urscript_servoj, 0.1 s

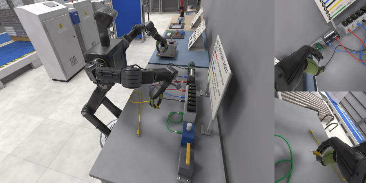R joints 105 26 -117 93 -64 105 19, 408 -192 104, -1 0 -100, -75 -66 1, 9, tips 15 34 124, 24 59 125, 6 58 125, -10 42 56, -22 42 51. L joints 138 87 -109 139 -97 87 -125, 349 310 248, -1 0 -100, -100 -7 1, 24, tips 14 -27 124, 24 -67 125, 6 -67 126, -10 -40 66, -21 -40 59. Torso joints 421. Base. Camera 542 -861 749, -28 74 -61, 95 30 -8
servoj([1.8372, 0.4611, -2.0443, 1.6220, -1.1212, 1.8333, 0.3290]) # right
rq_move(231) # right
set_thumb([0.015, 0.034, 0.124]) # right
set_index([0.024, 0.059, 0.125]) # right
set_middle([0.006, 0.058, 0.125]) # right
set_ring([-0.010, 0.042, 0.056]) # right
set_little([-0.022, 0.042, 0.051]) # right
servoj([2.4168, 1.5156, -1.9053, 2.4241, -1.6857, 1.5105, -2.1773]) # left
rq_move(191) # left
set_thumb([0.014, -0.027, 0.124]) # left
set_index([0.024, -0.067, 0.125]) # left
set_middle([0.006, -0.067, 0.126]) # left
set_ring([-0.010, -0.040, 0.066]) # left
set_little([-0.021, -0.040, 0.059]) # left
set_torso([0.421])
set_base([0.000, 0.000, 0.0000])

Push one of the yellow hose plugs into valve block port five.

servoj([1.8271, 0.3030, -2.0557, 1.5494, -1.2011, 1.8209, 0.1408]) # right
rq_move(255) # right
set_thumb([0.018, 0.056, 0.116]) # right
set_index([0.021, 0.047, 0.121]) # right
set_middle([0.005, 0.046, 0.120]) # right
set_ring([-0.011, 0.042, 0.056]) # right
set_little([-0.021, 0.041, 0.051]) # right
servoj([2.4152, 1.5163, -1.9067, 2.4254, -1.6880, 1.5082, -2.1762]) # left
set_thumb([0.015, -0.027, 0.124]) # left
set_little([-0.022, -0.040, 0.059]) # left
set_torso([0.422])
set_base([0.000, 0.000, 0.0002])
